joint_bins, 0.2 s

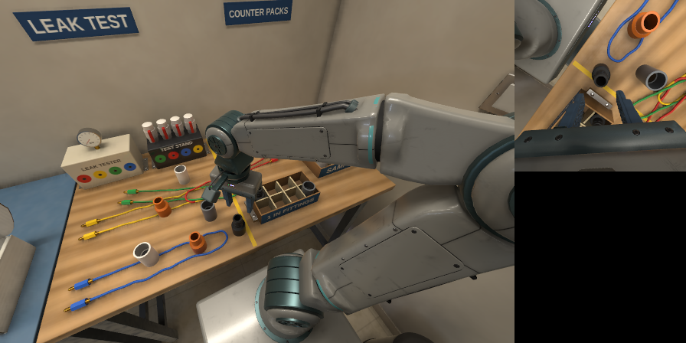R joints -56 -29 -34 137 -17 69 79, 284 29 117, 0 -1 -100, 72 69 -1, 49. Torso joints 385. Base. Head -26 46. Camera -4 115 548, 63 -30 -72, -43 -90 0

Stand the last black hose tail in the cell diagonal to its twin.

127 127 135 129 131 129 134 114 127 128 128 128 128 128
